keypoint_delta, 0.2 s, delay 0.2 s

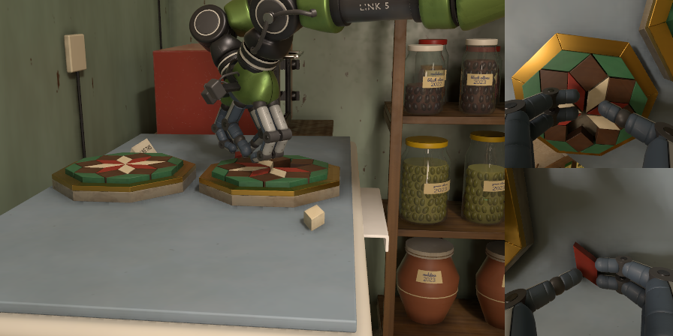R -21 247 1121, 0 100 0, -71 0 70, 15, tips 0 -16 129, 12 16 130, -12 16 131. L -1 212 922, 0 100 0, -62 0 79, 21, tips 0 19 129, 12 -19 131, -12 -19 131. Base. Camera 273, 0 24 97, 100 2 0

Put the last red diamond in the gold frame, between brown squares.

R506464484490501511512501491t500505498i500498499m500496498 L527494439493500500507500500t500501501i500499500m500499500 B500500500
